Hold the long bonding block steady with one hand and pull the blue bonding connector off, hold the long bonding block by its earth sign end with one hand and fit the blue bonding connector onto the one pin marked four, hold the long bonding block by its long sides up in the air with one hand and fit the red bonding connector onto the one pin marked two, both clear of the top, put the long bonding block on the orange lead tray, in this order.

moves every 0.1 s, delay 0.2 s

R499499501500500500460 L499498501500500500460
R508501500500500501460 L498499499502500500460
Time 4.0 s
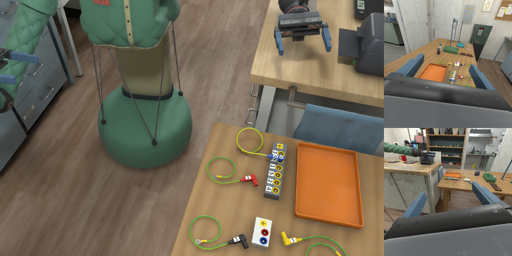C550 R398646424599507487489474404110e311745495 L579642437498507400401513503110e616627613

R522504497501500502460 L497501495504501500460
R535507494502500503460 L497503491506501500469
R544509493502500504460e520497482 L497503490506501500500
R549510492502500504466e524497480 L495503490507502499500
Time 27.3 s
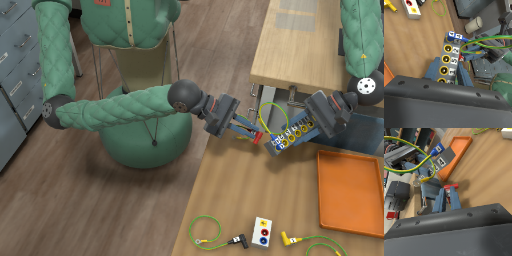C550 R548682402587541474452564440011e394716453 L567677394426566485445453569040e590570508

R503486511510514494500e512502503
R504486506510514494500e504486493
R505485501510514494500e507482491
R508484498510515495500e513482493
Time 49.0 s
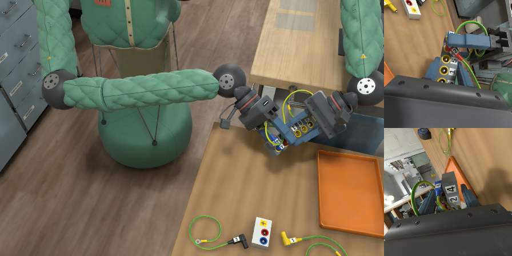C550 R563675387566547441472588538060e405678441 L567677393426566485445453569040e590569508

R473471524e481489494 L501497500500499500500
R476470522 L509496495498496497500e499504491
R480472519 L519496490496492494500e498501493
R483475515 L526495486495489493500e498501495
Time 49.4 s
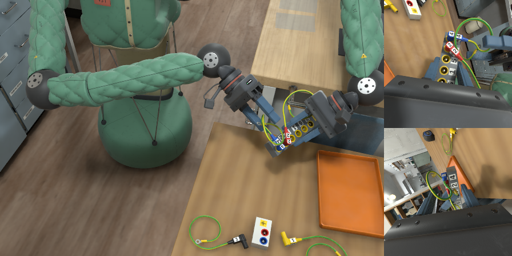C550 R552664397566546441472588537060e395674438 L569677392428567482442455568040e590569508

R487480512 L529495484494488492500e498501495
R493489507 L531495483494487490500
R497495503 L532497483494487490500
L531501482493487491500
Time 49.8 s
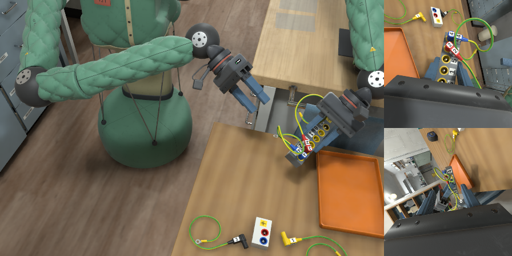C550 R547656401566546441472588538060e391671437 L582676385441573465426469559040e588566509

L532504483493487491500e501508489
L532505483493486490500
L532508483494486490500
R498498501 L532515483494487491500
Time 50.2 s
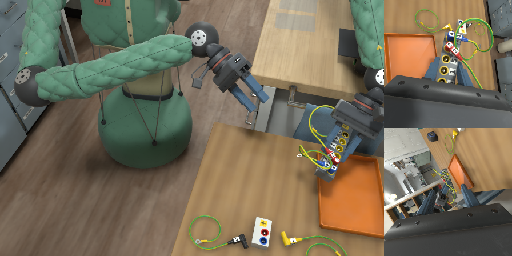C550 R547656402566547441471588538060e391671437 L596679377461576448412486545040e588566509

L531524484494489492500
L524532487496492494500e514532477
L517535490498496497500e515535477
L510533494e515536479
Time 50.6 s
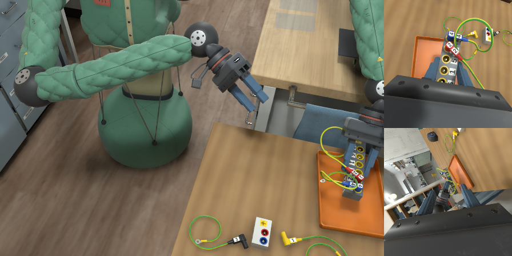C550 R546656401566547441471588538060e391671437 L609690369478575437405499531040e592574504

L507529497e514534482
R499497502 L504522498e511529485
R499497502500500500500 L502518500e508525486
L501512501e506521488
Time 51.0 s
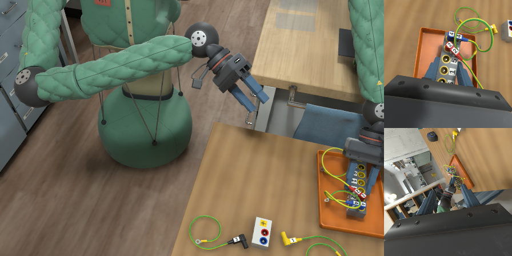C550 R547656401566547441472588538060e391671437 L613704366479575437405500530040e597584500

L501507501e504517489
Le502512490
hold
hold
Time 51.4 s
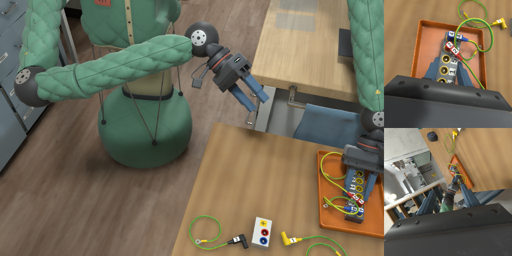C550 R547656402566547441471588538060e391671437 L614708366479574437405500530040e599588499

hold
hold
hold
L499498502500499500500
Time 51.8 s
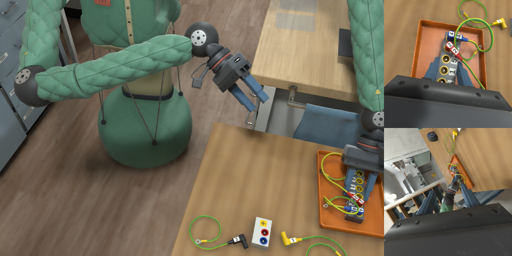C550 R547656402566547441471588538060e391671437 L614708366479574436405500531040e599588499

hold
L499499501500500499514
hold
L499499501500500500500
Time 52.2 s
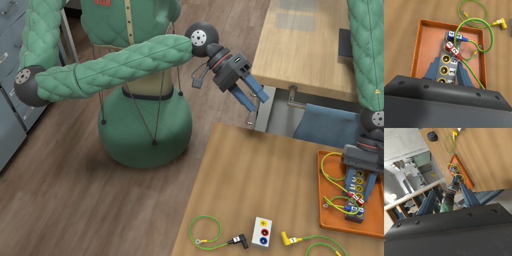C550 R547656402566547441471588538060e391671437 L614708366480574436405500530040e599588499

hold
hold
hold
L500492505
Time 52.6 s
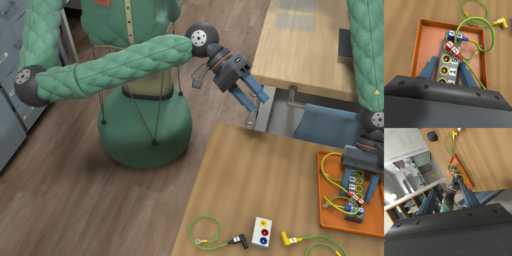C550 R547656402566547441471588538060e391671437 L614709366480574436405500530054e600588499

L503484513
L505473518
L504464518e493483508
L503459516e489479506
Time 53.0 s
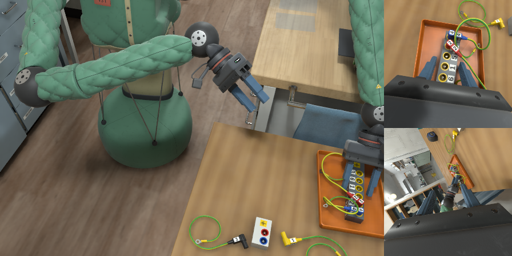C550 R547656402566547441471588538060e391671437 L615703371480574436405500530054e599584505

L502461511e488482503
L501466507
L501470506
L501477505
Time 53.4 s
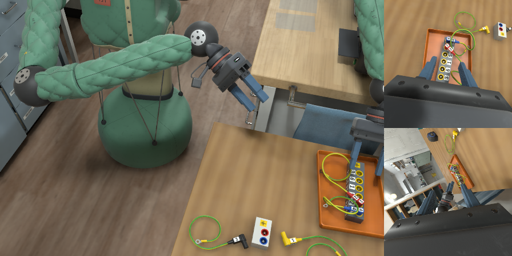C550 R546656402566547441471588538060e391671437 L616687375480574436405500530054e594572511

R499498501 L500488503
hold
L499498501
hold
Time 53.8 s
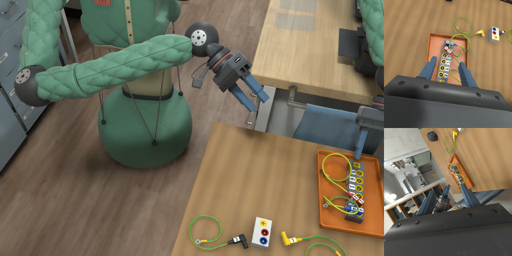C550 R547656402566547441471588538060e391671437 L617682377480574436405500530054e592569513

hold
hold
hold
hold
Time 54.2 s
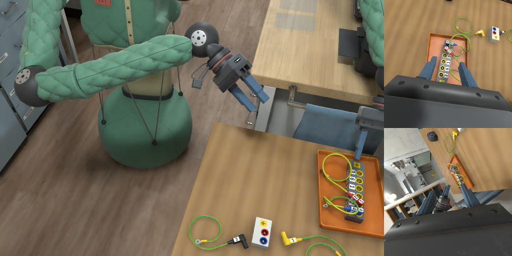C550 R547656402566547441471588538060e391671437 L617682377480574436405500530054e592569513

hold
hold
hold
hold
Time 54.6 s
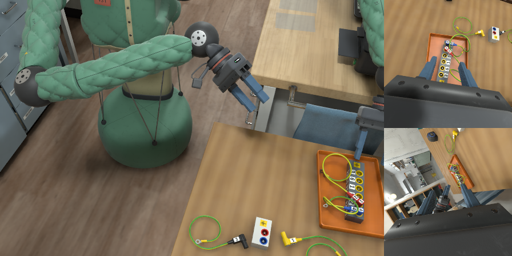C550 R547656401566547441471588538060e391671437 L617682377480574436405500530054e592569513

hold
hold
hold
hold
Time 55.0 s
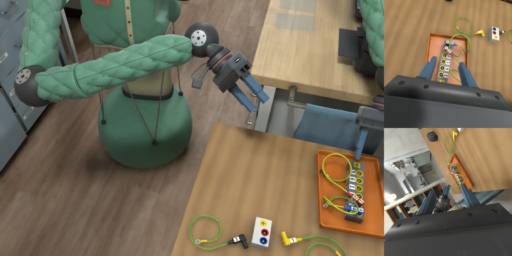C550 R547656401566547441471588538060e391671437 L617682377480574436405500530054e592569513

done
